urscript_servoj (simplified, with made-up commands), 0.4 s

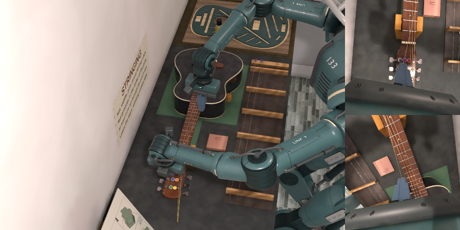R joints 96 11 -110 75 -79 72 162, 512 -16 832, 1 3 -100, 98 -18 1, 0. L joints 81 44 -96 64 112 -72 -85, 557 266 795, -3 -38 -93, -99 16 -3, 0. Torso joints 321. Base. Camera 284 1339 2086, 17 -71 -69, -98 -22 -2
right: servoj([1.6770, 0.1857, -1.9204, 1.3164, -1.3775, 1.2522, 2.8343])
right: rq_move(255)
left: servoj([1.4172, 0.7670, -1.6700, 1.1249, 1.9518, -1.2507, -1.4800])
left: rq_move(255)
set_torso([0.321])
set_base([0.000, 0.000, 0.0000])

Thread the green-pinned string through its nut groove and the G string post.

right: servoj([1.6886, 0.2464, -1.9286, 1.3783, -1.3867, 1.2464, 2.8340])
right: rq_move(254)
left: servoj([1.4537, 0.7584, -1.7052, 1.1824, 1.9594, -1.2290, -1.4169])
set_base([0.000, 0.000, -0.0002])
